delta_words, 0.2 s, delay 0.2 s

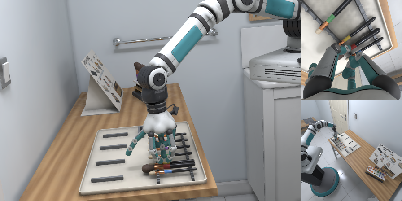R -9 512 1217, 5 100 0, 1 0 -100, 22, tips 0 -16 147, -20 7 93, 12 17 146, -12 16 147, -110 -36 130. Base. Camera 571, -3 26 97, 100 10 0

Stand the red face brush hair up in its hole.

R down 28 tipaway 0 open 1t500500500i500500500m500500501r500501501l499499499 B500500500
